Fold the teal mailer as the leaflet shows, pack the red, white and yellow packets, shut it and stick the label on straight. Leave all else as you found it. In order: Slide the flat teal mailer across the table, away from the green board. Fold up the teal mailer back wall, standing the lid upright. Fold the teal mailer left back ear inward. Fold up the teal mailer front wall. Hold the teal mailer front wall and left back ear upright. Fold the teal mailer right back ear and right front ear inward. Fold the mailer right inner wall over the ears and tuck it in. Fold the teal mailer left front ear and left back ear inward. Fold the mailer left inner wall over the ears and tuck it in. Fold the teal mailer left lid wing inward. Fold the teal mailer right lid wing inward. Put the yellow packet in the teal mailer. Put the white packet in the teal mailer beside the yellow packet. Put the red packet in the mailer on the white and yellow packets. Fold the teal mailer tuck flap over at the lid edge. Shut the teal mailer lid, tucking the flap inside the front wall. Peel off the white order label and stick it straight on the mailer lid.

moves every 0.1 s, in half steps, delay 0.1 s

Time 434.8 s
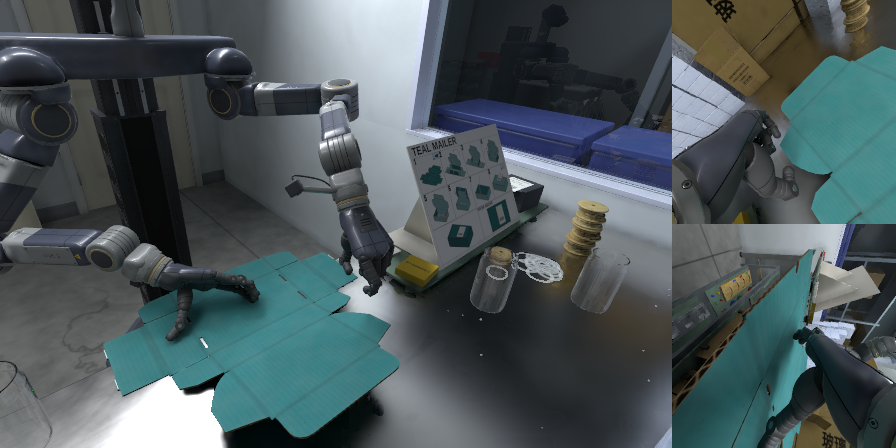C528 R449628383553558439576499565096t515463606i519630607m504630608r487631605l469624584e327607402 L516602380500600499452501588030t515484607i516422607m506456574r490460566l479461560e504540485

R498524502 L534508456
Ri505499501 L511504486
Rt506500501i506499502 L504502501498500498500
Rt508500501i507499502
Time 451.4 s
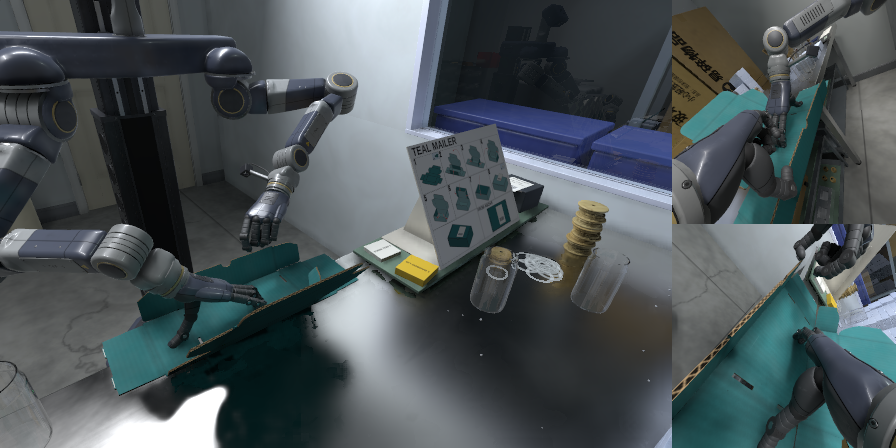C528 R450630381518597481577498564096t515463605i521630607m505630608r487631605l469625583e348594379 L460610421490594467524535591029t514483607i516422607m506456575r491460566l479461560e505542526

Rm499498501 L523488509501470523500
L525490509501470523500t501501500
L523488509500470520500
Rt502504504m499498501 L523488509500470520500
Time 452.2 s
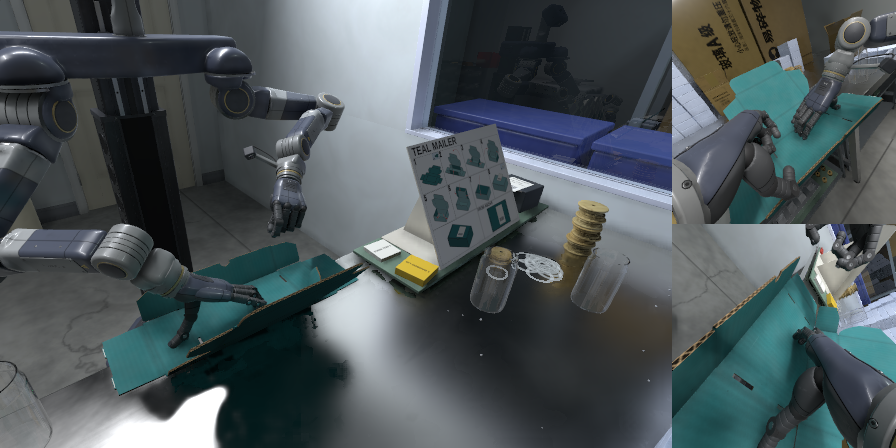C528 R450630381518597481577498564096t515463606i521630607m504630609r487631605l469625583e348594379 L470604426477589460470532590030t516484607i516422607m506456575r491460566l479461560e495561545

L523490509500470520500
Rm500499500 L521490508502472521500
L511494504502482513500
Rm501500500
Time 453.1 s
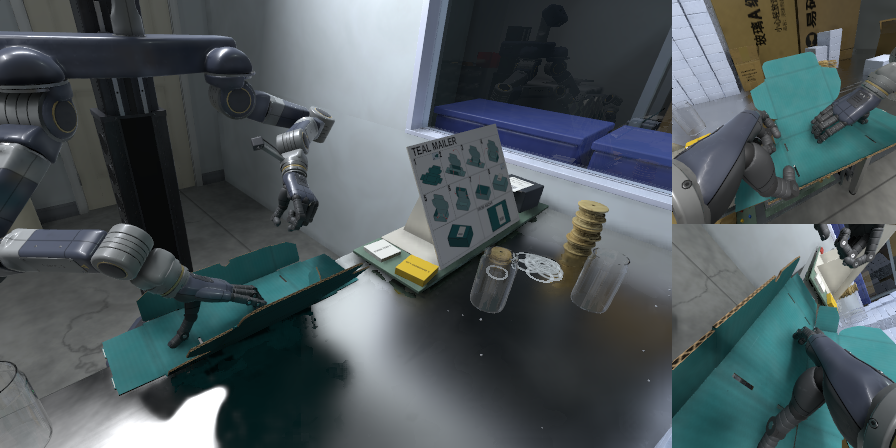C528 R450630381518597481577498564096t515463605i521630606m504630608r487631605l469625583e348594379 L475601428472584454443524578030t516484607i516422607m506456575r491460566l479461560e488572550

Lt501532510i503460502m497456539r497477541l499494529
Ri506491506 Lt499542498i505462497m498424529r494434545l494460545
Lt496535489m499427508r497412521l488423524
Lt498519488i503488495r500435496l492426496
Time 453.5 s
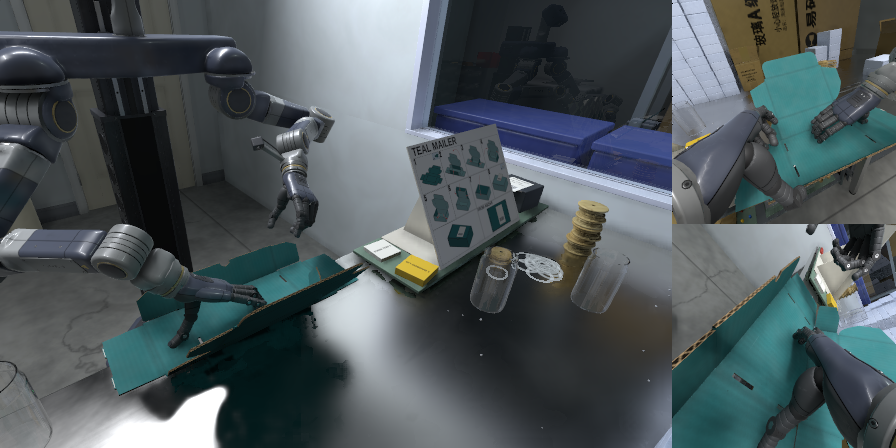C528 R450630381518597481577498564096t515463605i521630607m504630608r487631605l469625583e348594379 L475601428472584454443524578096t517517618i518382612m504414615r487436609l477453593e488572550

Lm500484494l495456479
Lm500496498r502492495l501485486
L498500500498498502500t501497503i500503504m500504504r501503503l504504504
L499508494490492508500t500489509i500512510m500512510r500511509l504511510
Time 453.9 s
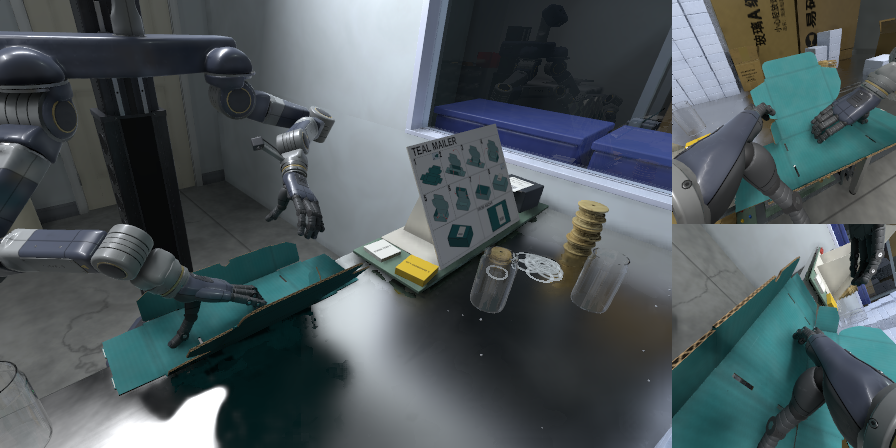C528 R450630381518597481577498564096t515463605i521630607m504630608r487631605l469625583e348594379 L475601428472584454443524578096t515536607i521370607m504370608r487371605l468378588e488572550

L500518490481484514500t500489509i500512510m500512510r500511509l502505505
L500520488476480518500t500490507i500513508m500512508r500511508l500505504
Rt502505503 L501522486476480516500t500494504i500506504m500506504r500504503
L501534484482484507500t500495502i500504502m500504502r500504502
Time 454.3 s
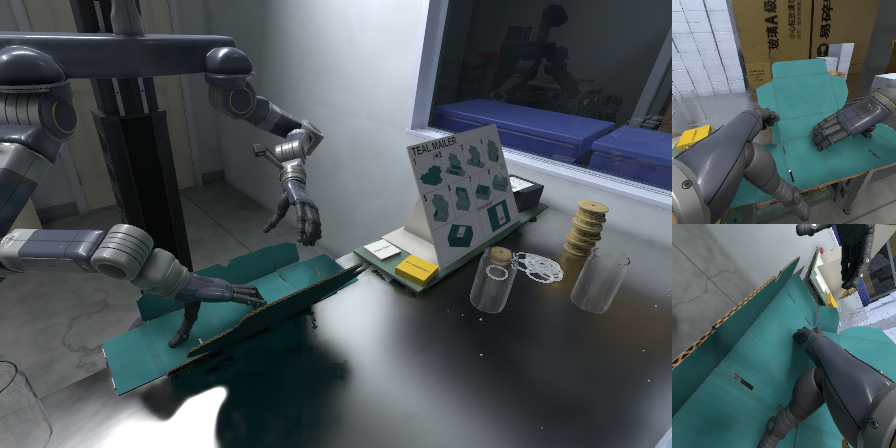C528 R450630381518597481577498564096t515463605i521630607m504630608r487631605l469625583e348594379 L475604425470575440433528569096t515525616i521383618m504383619r488383615l472387596e477586552

L504544480490490500500t500498501i500501500m500501500
Rt502504503i506490507 L514530472500496500500t500496501i500507503m500505501r500501501
L524510462505498503500t500502499i500499500m500500501r500502502l500501501
L529502457505500505500t500490503i500504501m500502501r500504503l500504503
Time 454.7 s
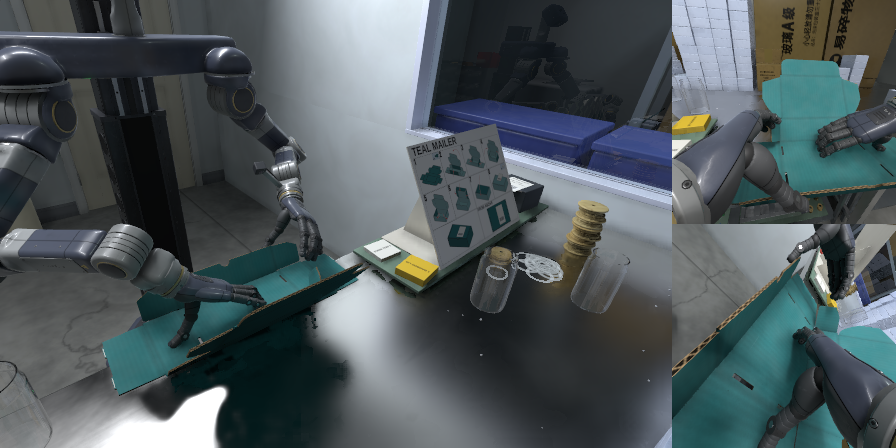C528 R450630381518597481577498563096t515464605i521630607m504630608r487631605l469625583e348594379 L477611420473568432426531560096t515520618i521388620m504388621r488386617l472389598e466598548

Rt502503503 L525500456505500507500t500478506i500508502m500505501
L510496461505502505500t500480506
L492492468503506505500t501492502i500502501m500503501r500504502l500503502e538490465
Rt502503503 L479492475504512501500t501499501i500501502m500505503r500506502l500504503
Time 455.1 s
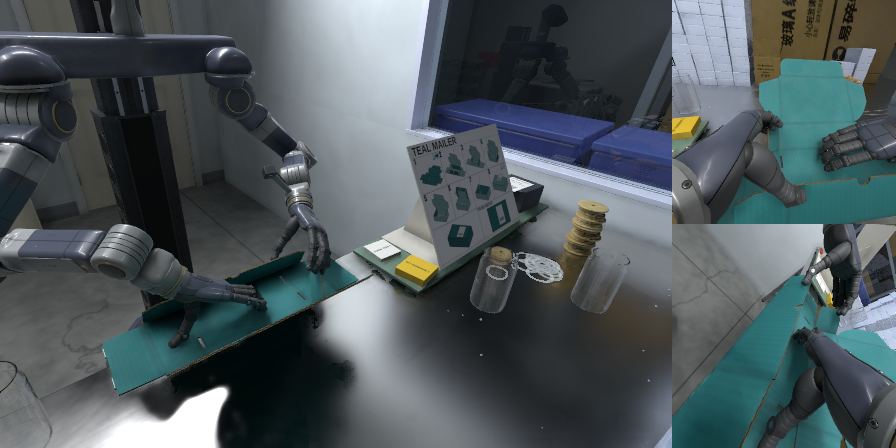C528 R450630381518597481577498564096t515463605i521630607m504630608r487631605l469625583e348594379 L482611411469570436426525562096t514509622i521396622m504393622r487390620l472393600e476598538

Ri506490506 L473496480509514498500i500501503m499504503r500509501l500506504
L478504487518510490500m499503502
L487512493526502483500t500498502i500502501m498502500r502508501l501504502
Rt503503503 L491514494531498480500t500499502m498501500r502507501
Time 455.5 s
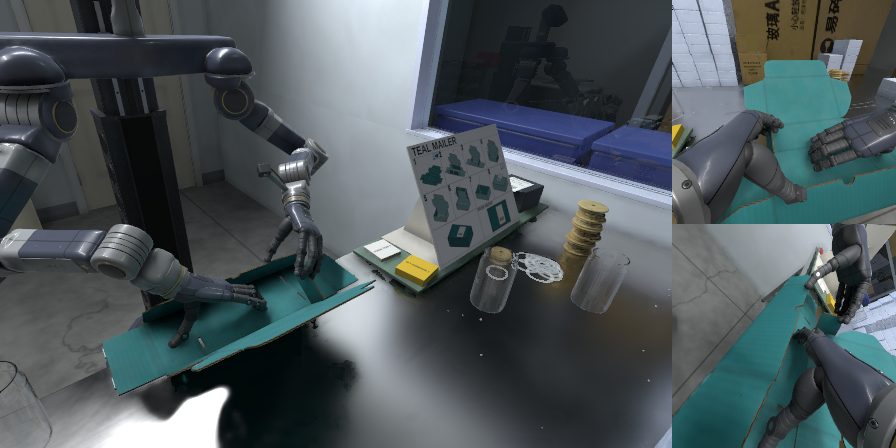C528 R450630381518597481577498564096t515463605i521630607m504630608r487631605l469625583e348594379 L478610407466576444432522570096t515510623i521397625m506397626r486394620l472399604e485593532

L493514494533498478500t500500501
L495514495533500480500i500499500e542468437
L495514497533500480500t499500500m497500500e540462435
L494516499533498480500i500499500e533464431
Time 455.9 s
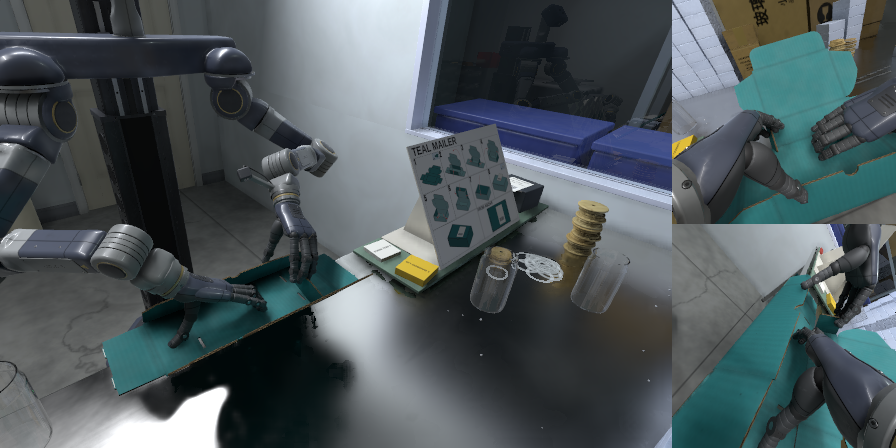C528 R450630381518597481577498564096t515463605i521630607m504630608r487631605l469625583e348594379 L477612407480591463435516574096t516512623i521397625m507397625r486399621l472401605e492589519

L496520499533500480500e524466431
L496522501533500480500t499499500e520466433
L495524503532500482500
Ri506489506 L493526507530502492500
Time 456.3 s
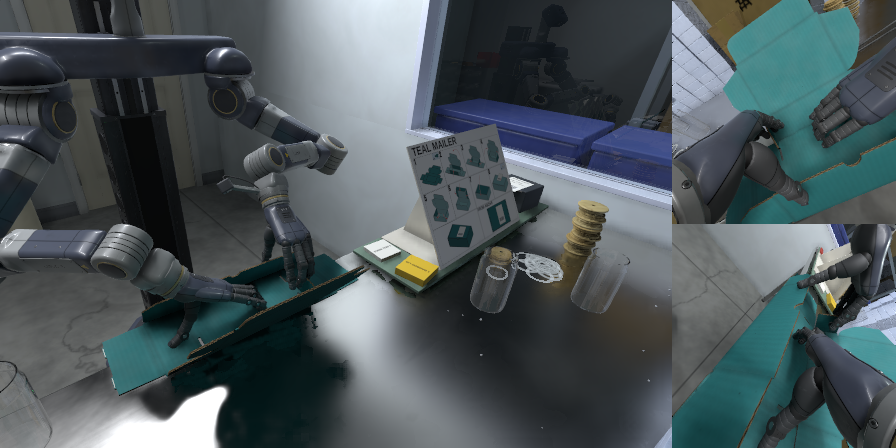C528 R450630381518597481577498564096t515463605i521630607m504630608r487631605l469625583e348594379 L476615407495599485437508577096t516514622i521397625m506395625r486401621l472401605e499581504

L490526510528502502500
Rt503504503 L485524515523502509500
L481522521516500511500i500499500
L479520522514500511500
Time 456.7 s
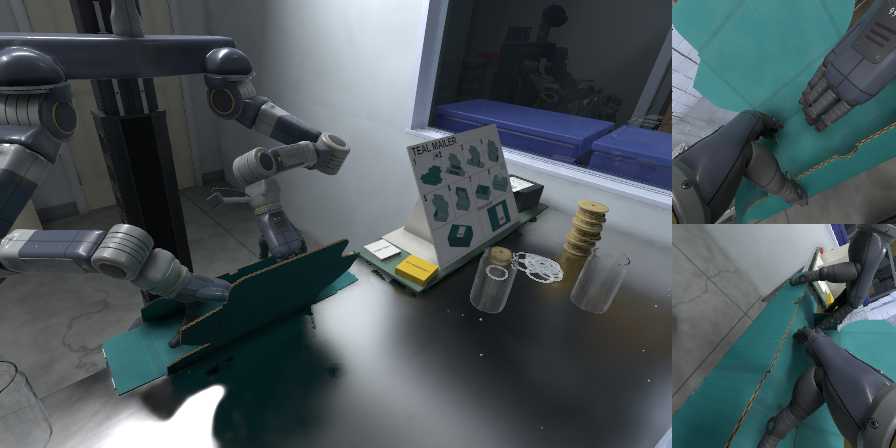C528 R450630381518597481577498564096t515463605i521630606m504630608r487631605l469625583e348594379 L474619410496600505438493578096t515514622i521397625m504396625r486401621l472401605e499578495

Rt503504503 L479516522512500511500
L487510514507500506500
hold
hold
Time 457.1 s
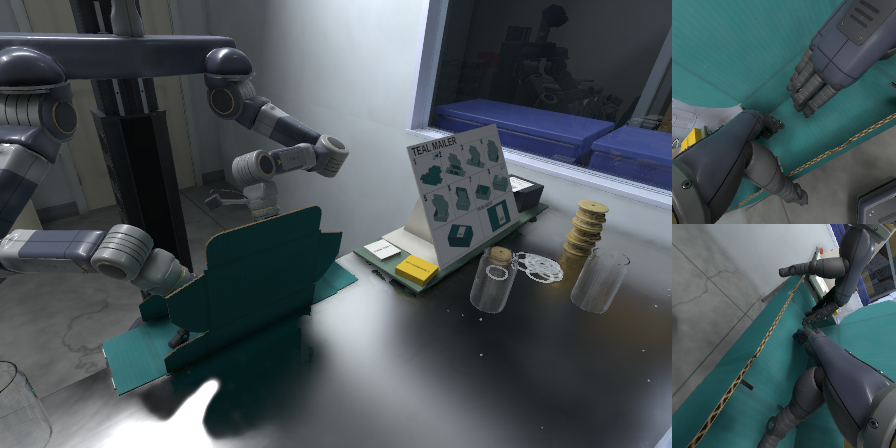C528 R450630381518597481577498564096t515463605i521630606m504630608r487631605l469625583e348594379 L470622414490599513438483577096t515514622i521397625m504396625r487401621l472401605e498579495

hold
Ri506489507 L497504504
L494506507
L495512505e501500504
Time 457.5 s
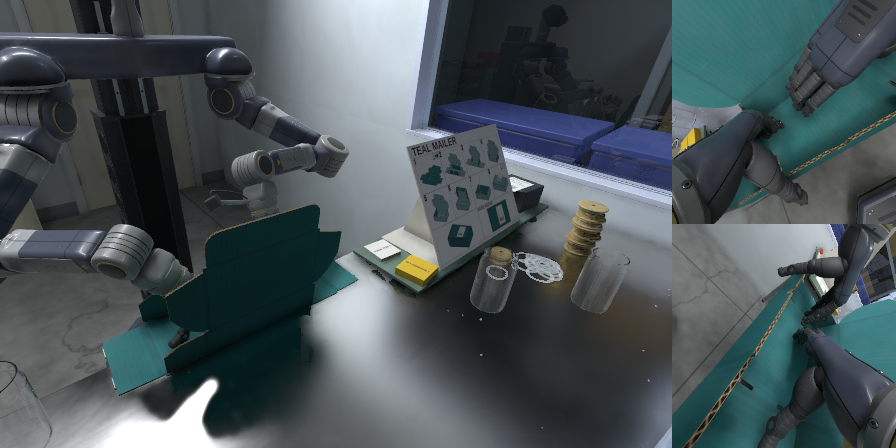C528 R450630381518597481577498564096t515463605i521630607m504630608r487631605l469625583e348594379 L469623415490599513438483577096t515514622i521397625m504395625r487401621l472401605e498580495

L497520504
L497528504
L497532504
Rt503503502i506489508 L497532504507500506500
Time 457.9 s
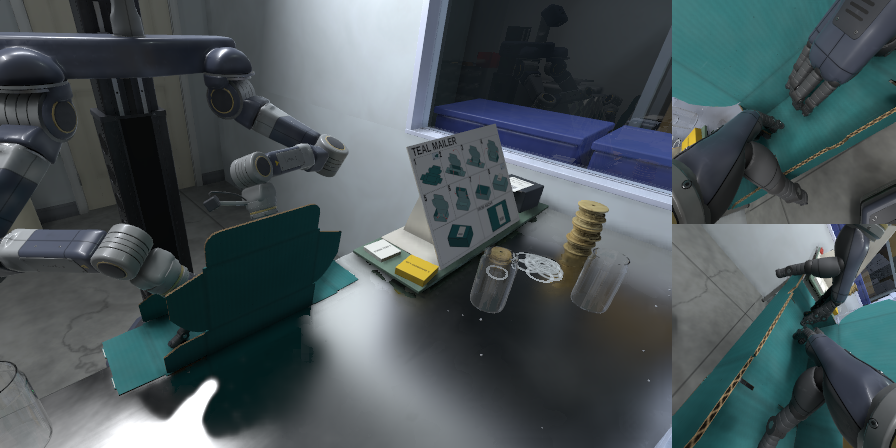C528 R450630381518597481577498564096t515463605i521630607m504630608r487631605l469625583e348594379 L469624415492599510438487577096t515514622i521397625m504396623r487401621l472401605e498580496

hold
hold
hold
L497516505
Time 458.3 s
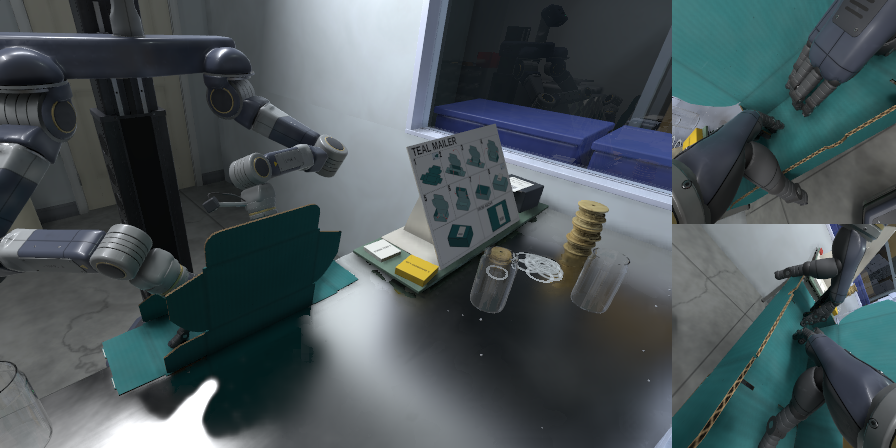C528 R450630381518597481577498564096t514464605i521630608m504630608r487631605l469625583e348594379 L469624414493599509438488577096t515514622i521398625m504396623r487401621l472401605e498580497

Rt504502501i506489506 L496504507
L494504509
Ri506490506 L492508509
L492518509
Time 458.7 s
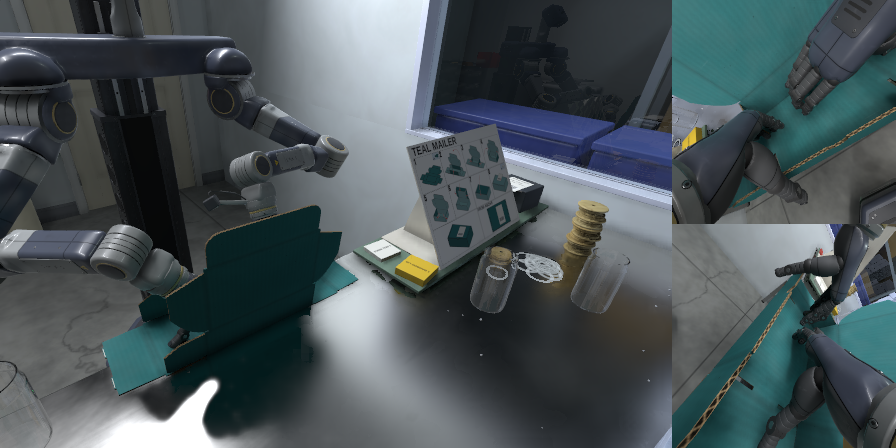C528 R450630381518597482577498564096t515463605i521630607m504630608r487631605l469625583e348594379 L469623415491599511438486577096t515513622i521397625m504393624r487401621l472401605e498580496

L494528507
Rt503502501 L497528505
L497526505
hold
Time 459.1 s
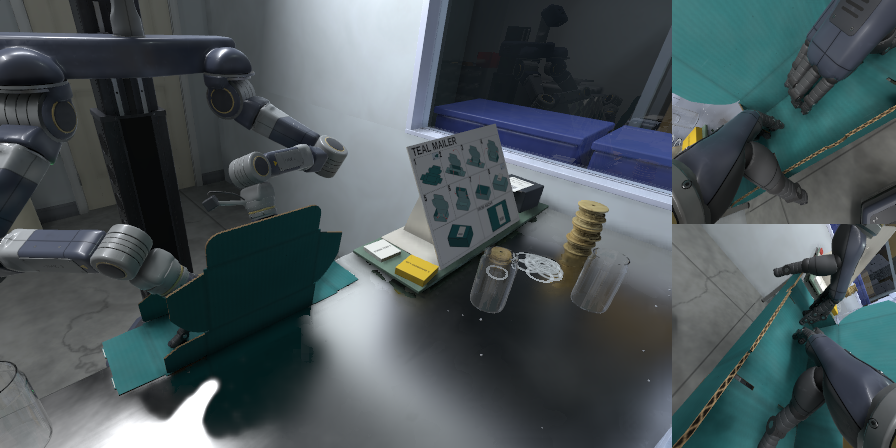C528 R450630381518597481577498564096t515463605i521630607m504630608r487631605l469625583e348594379 L469624415492599510438488577096t515513622i521397625m504392622r487401621l472401605e498581497

Rt503501501
Ri505490506 L497522505
L497510505
L497496505e504488493
L497496505
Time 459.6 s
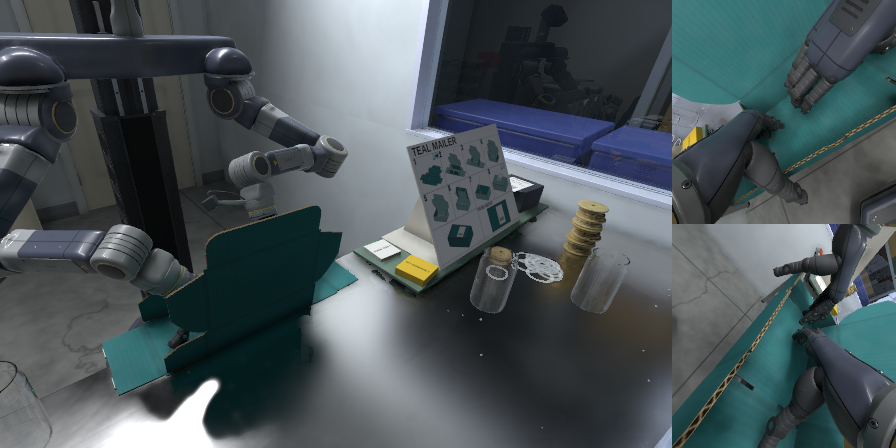C528 R450630381518597482577497564096t515463605i521629607m504630608r487631605l469625583e348594379 L468623416492599511438486577096t515513622i521397625m504391623r487401621l472401605e498581497

L497500504
L498508502
L498516502
L497524504
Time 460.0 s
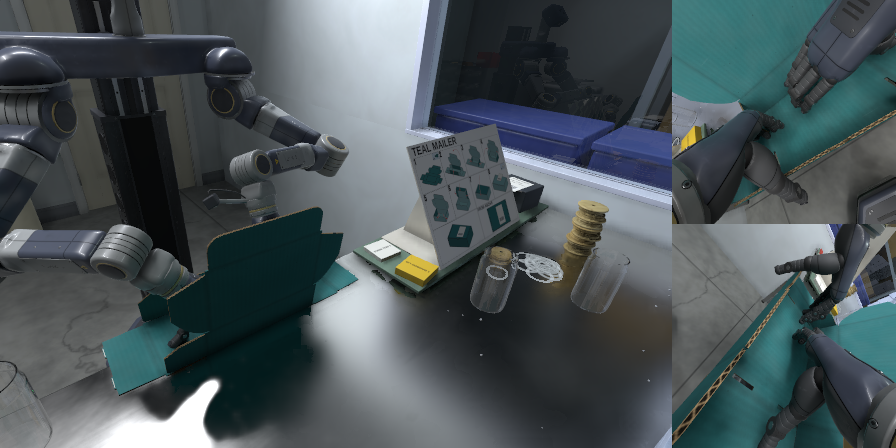C528 R450630381518597482577498564096t515463605i521629607m504630608r487631605l469625583e348594379 L468623416490599512438484577096t515513622i521397625m504394624r487401621l472401605e498579496

L497530504
Rt503502501
Ri505491505
L497526504
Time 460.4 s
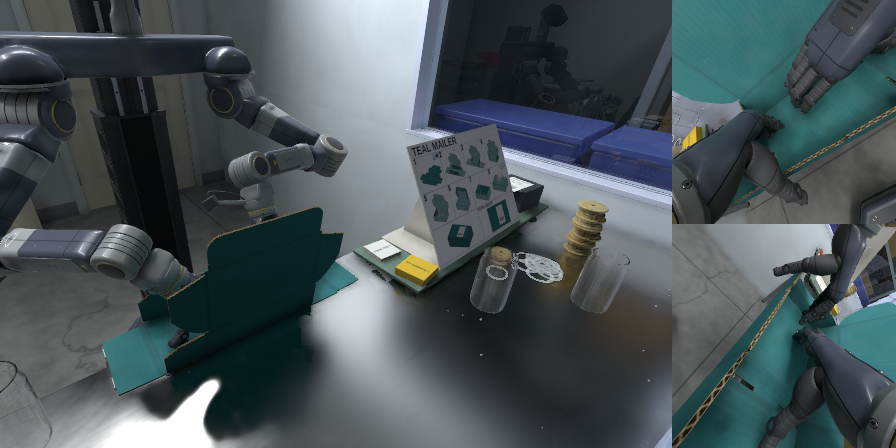C528 R450630381518597482577498564096t514463605i521629607m504630608r487631605l469625583e348594379 L468624416492599510438487577096t515513622i521397625m504395623r487401621l472401605e498580497

hold
Ri506491506
L497522505
L496506509509500508500t500501500i500496499m501499502r500496499l500497498
Ri506491506 L493488515505500505500t500505498i500490496m501494500r500491498l500492496
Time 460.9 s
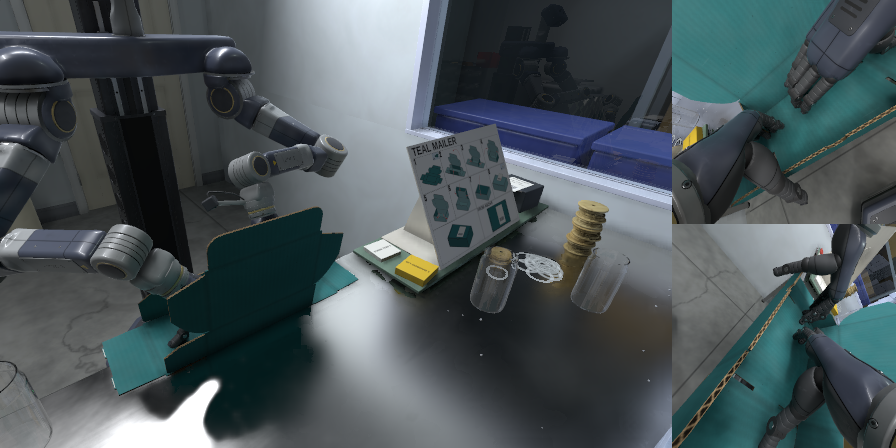C528 R450630381518597482577498564096t515463605i521630607m504630608r487631605l469625583e348594379 L468624416492599510438487577096t515513622i521397625m504395623r487401621l472401605e498580497

L485470523496500499500t500506497i500491496m500493498r500486496l500490494
L483456531485500493500t500505497i500493496r501489497l500491494e507492524
L488454528476500495500i500498498r501493498e508494542
Ri505491506 L498456518473500503500l499498498
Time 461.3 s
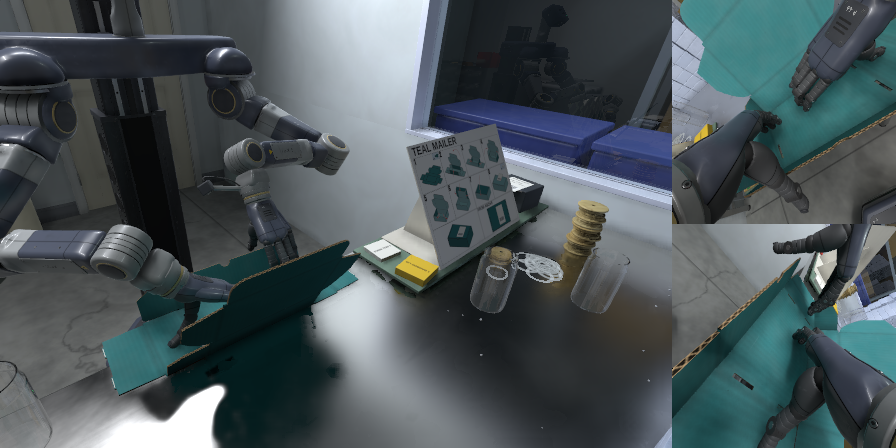C528 R450630381518597482577498564096t515463605i521630607m504630608r487631605l469625583e348594379 L466617421495600503438495578096t515520619i521387621m504387622r487387618l472390598e499580500

L505462507470500508500
L507470504469502510500t500500499
L509476504469502512500
L509478504469502514500r500501500
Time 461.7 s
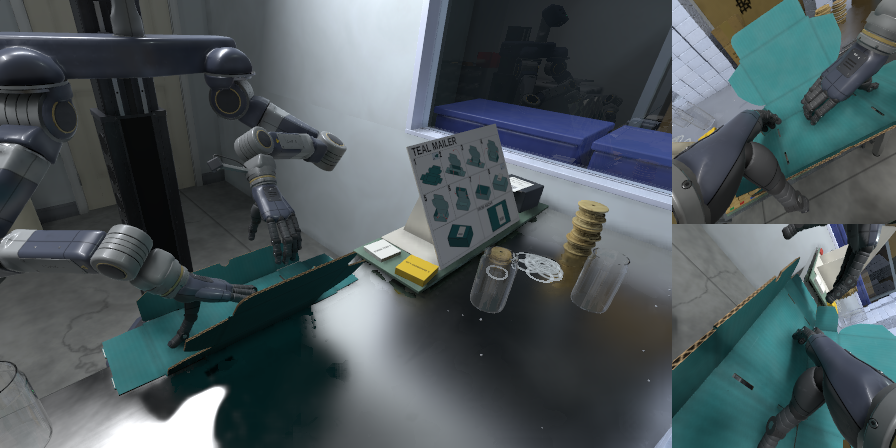C528 R450630381518597482577498564096t515463605i522630607m504630608r487631605l469625583e348594379 L466609422490597479438510578096t515520619i521387620m504386622r488385617l471389597e497582515

L509480504471502514500
Rt503501501 L512484502472502515500e464514574
L512488502472502517500e461510572
L512488502474502517500
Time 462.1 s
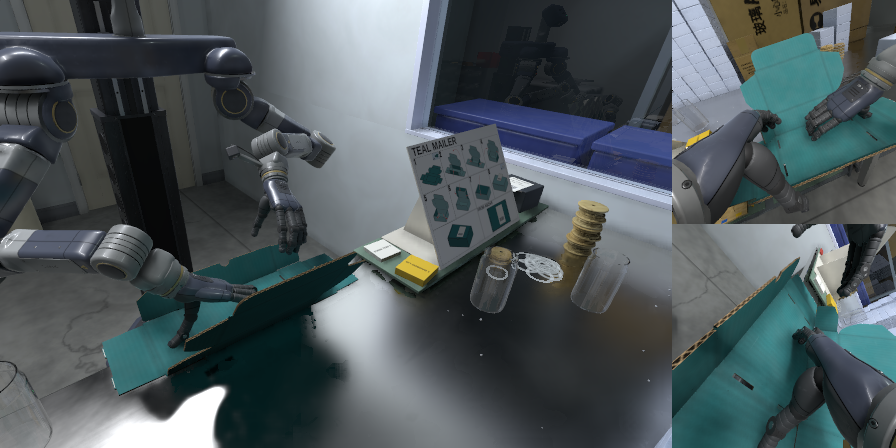C528 R450630381518597482577498564096t515463605i521630607m504630608r487631605l469625583e348594379 L469604422479588458437520575096t515520619i521387620m504386621r488386617l471389597e489587533

Ri504492507 L508492502484502509500
Ri504492506 L502498498493500503500
L498500498
hold
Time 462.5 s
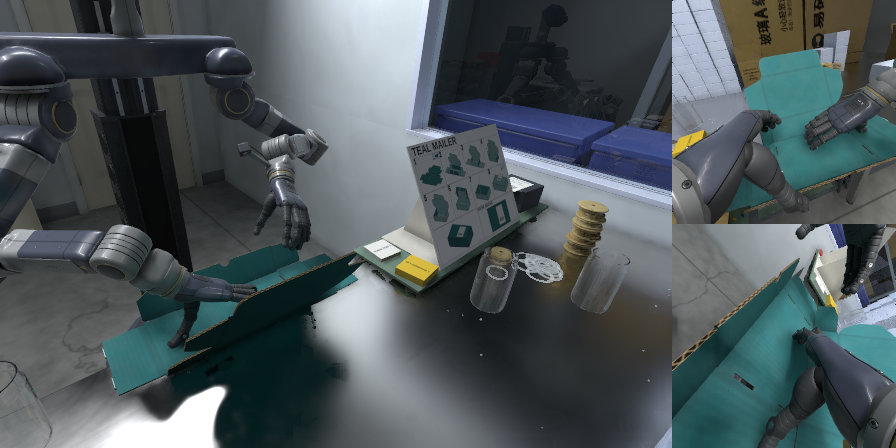C528 R450630381518597482577497564096t515463605i521630608m504630608r487631605l469625583e348594379 L470603421473582449437524573096t515520619i521387620m504386621r488386617l471389597e484588541

L502500502
Rt502502501 L513506507488494508500
L524516513477488514500
L526526512475488513500
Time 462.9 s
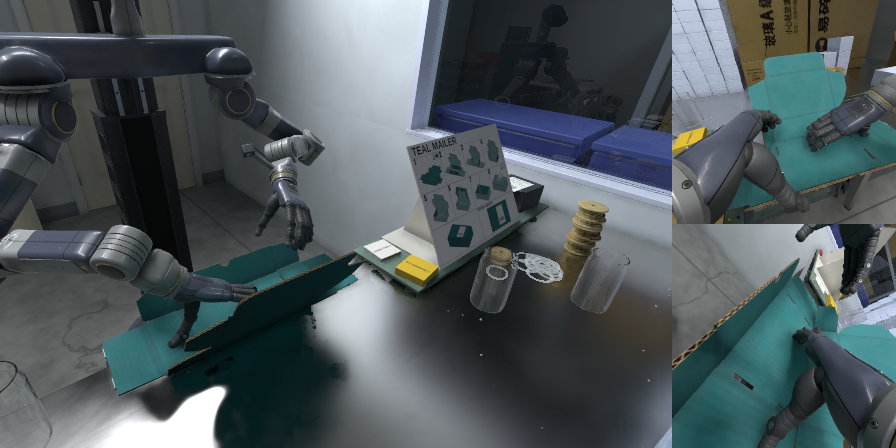C528 R450630381518597482577497564096t515463605i521629608m504630608r487631605l469625583e348594379 L472603422472578444433526570096t515520619i521387620m504386621r488386617l471389597e481589544

Ri505492505 L520532504480488508500
Ri505492504 L517532489489490504500
L517528475498494502500
L522518464504498503500
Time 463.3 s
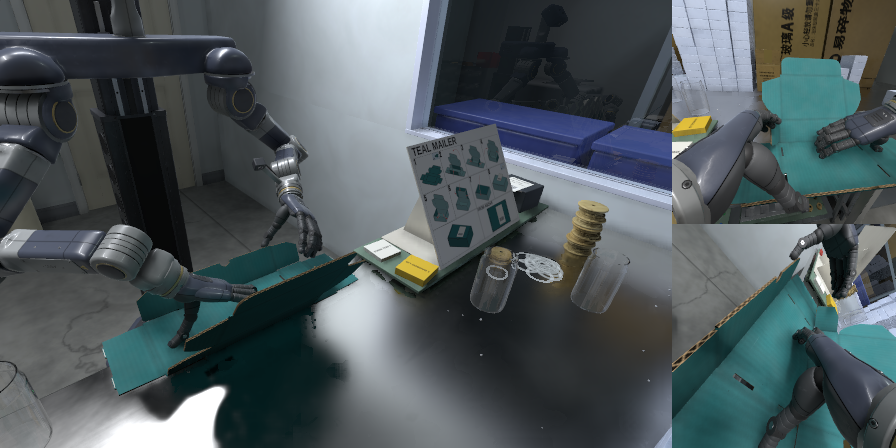C528 R450630381518597482577498564096t515463605i521629607m504630608r487631605l469625583e348594379 L476610421473568432426531560096t515520618i521387620m504386621r488386617l471389597e467596550

L527504459507500507500
L519496459505500507500t500499501
L506494462503502505500t500498501
L486492469504510503500
